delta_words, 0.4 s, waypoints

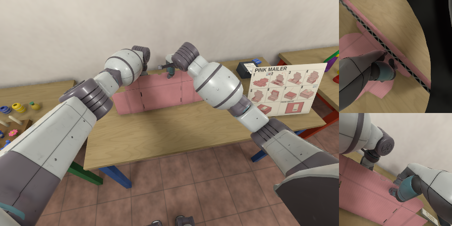R 10 535 644, -3 99 14, -19 -14 97, 0, tips 36 56 150, 32 73 155, 5 75 151. L -211 689 645, -65 74 -17, -76 -63 14, 0, tips 43 -102 107, 38 -179 118, 8 -50 80. Base. Head -9 54. Camera 1532, 0 81 59, 100 0 0

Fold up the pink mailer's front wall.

R down 2 away 2 cw 1t494515494i495491496m501485492 L left 6 down 9 near 2 cw 1 tipleft 5t500500500i499506505m500500500 B500500500
